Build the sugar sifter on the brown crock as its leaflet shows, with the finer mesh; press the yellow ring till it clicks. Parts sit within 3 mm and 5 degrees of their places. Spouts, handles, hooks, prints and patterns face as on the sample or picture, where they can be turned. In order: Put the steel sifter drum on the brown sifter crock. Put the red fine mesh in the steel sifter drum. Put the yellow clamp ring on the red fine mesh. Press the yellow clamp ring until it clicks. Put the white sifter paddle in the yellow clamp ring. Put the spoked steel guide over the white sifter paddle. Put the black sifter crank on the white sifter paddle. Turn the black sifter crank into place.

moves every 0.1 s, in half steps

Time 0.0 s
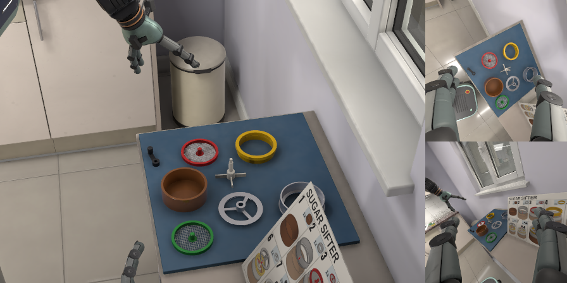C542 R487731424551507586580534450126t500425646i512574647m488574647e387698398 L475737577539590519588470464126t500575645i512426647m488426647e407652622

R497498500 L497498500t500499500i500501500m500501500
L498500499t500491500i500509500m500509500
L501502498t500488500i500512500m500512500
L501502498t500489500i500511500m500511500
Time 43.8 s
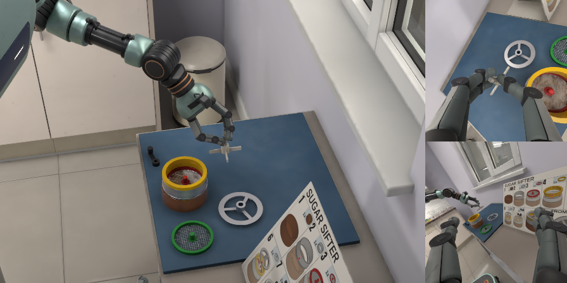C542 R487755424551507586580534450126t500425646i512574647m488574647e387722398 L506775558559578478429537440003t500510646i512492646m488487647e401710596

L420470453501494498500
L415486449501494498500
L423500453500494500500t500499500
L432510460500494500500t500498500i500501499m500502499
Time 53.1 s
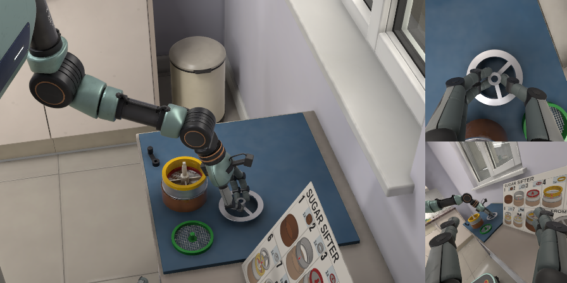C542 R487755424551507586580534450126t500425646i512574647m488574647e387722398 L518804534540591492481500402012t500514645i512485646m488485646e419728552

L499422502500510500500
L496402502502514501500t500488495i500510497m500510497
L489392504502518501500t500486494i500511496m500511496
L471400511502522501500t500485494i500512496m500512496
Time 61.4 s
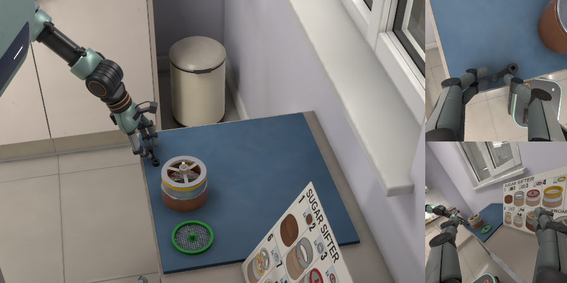C542 R487755424551507586580534450126t500425646i512574647m488574647e387722398 L461807582539592496490500401024t500521646i512480647m488480647e381700598

Lt500495500i500506500m500506500
Lt500495500i500506500m500506500
Lt500495500i500506500
Lt500496499i500503499m500503499
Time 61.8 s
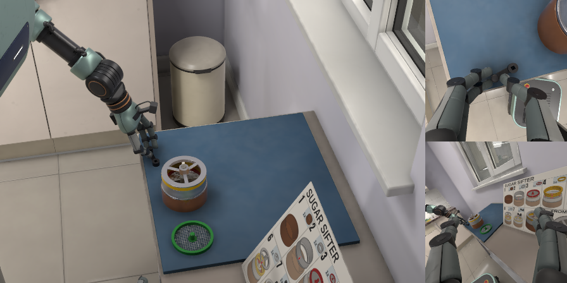C542 R487755424551507586580534450126t500425646i512574647m488574647e387722398 L461807582539592496490500401010t500515646i512487647m488487647e381700598

Lt500491496i500507497m500508497
Lt500498499i500502499m500502499
Lt500496499i500504499m500504499
Lt500494498i500506498m500506498
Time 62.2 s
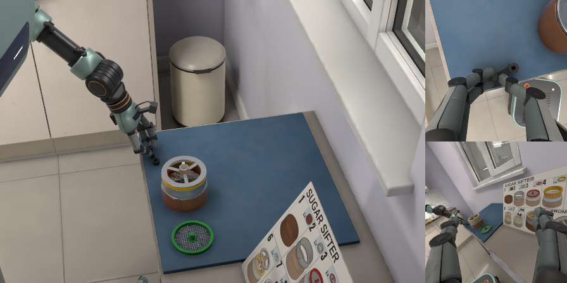C542 R487755424551507586580534450126t500425646i512574647m488574647e387722398 L461807582539592496490500401007t500513645i512489646m488489646e381700598

Lt500491496i500507497m500508497
Lt500492497i500506498m500507498
Lt500493497i500505498m500505498
Lt500494498i500504499
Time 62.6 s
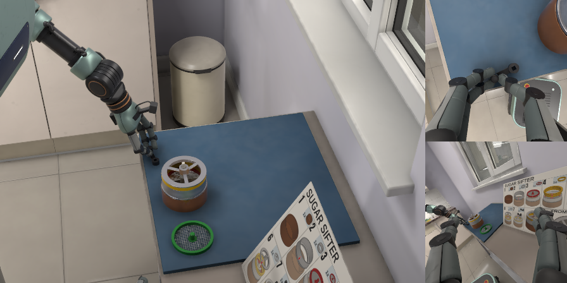C542 R487755424551507586580534450126t500425646i512574647m488574647e387722398 L461807582539592496490500401005t500512645i512490646m488490646e381700598

Lt500495498
Lm500504498
hold
Lt500496499i500504499
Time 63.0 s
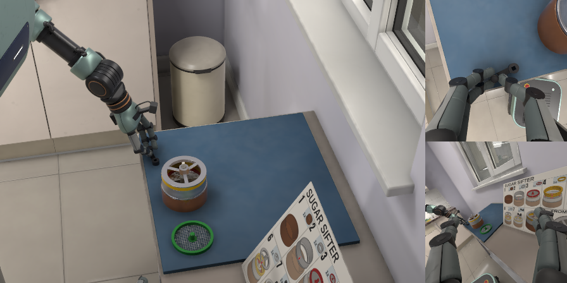C542 R487755424551507586580534450126t500425646i512574647m488574647e387722398 L461807582539592496490500401005t500512645i512490646m488490646e381700598

L500492500m500504499
L500482500
L499462502i500503499m500503499
L497440500t500496499i500502499
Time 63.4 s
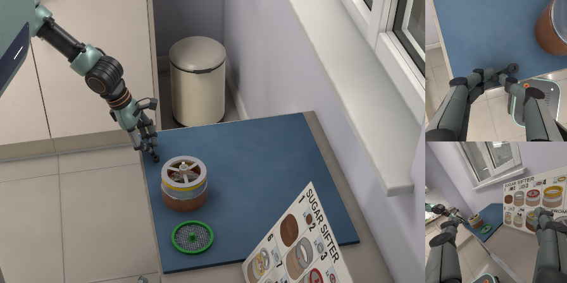C542 R487755424551507586580534450126t500425646i512574647m488574647e387722398 L461803582539592496490500401005t500512645i512490646m488490647e381697602

L507426488502502501500t500497499m500502499
L525426468503508502500t500498499i500501499
L538432451503512502500t500499499m500501499
L547440440504514505500
